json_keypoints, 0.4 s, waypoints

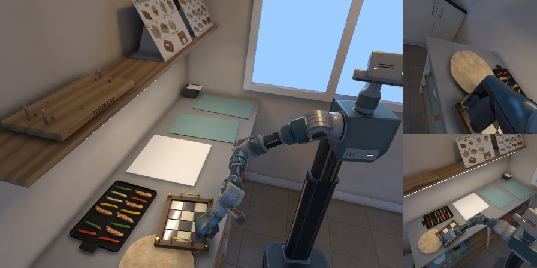R 374 -586 67, 2 1 -100, 47 -88 0, 0, tips 21 44 80, 17 47 124, 6 44 74, -10 40 66, -23 39 60. Base. Camera 1088 -587 1009, -84 -4 -53, -7 100 3
{"arm": {"points": [371.6, -586.8, 186.6, 368.9, -577.4, 66.5, 378.3, -595.1, 66.6], "thumb": [20.9, 44.1, 80.2], "index": [17.3, 47.3, 124.3], "middle": [6.4, 43.6, 74.2], "ring": [-10.2, 39.8, 65.7], "little": [-22.6, 38.9, 59.8]}, "base": [0.0, 0.0, 0.000]}

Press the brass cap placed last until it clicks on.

{"arm": {"points": [370.9, -598.6, 207.4, 367.0, -588.7, 87.4, 376.4, -606.3, 87.3], "thumb": [20.9, 44.2, 80.0], "index": [16.8, 49.0, 125.3], "middle": [6.4, 43.6, 75.0], "ring": [-10.2, 39.8, 65.6], "little": [-22.6, 38.9, 59.7]}}
